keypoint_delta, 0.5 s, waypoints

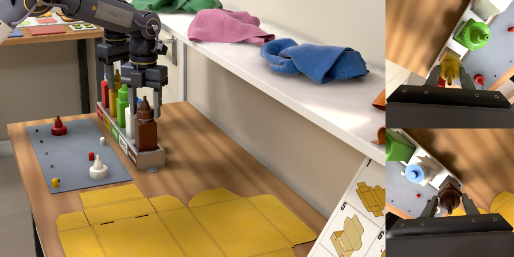R -119 530 1430, 0 100 0, 92 0 -38, 56. L -218 530 1674, 0 100 0, -65 0 -76, 43. Base. Camera 678, 0 37 93, 100 0 0

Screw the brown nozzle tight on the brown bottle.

R501500500515500418483501584 L500502501489500565511501434 B500500500
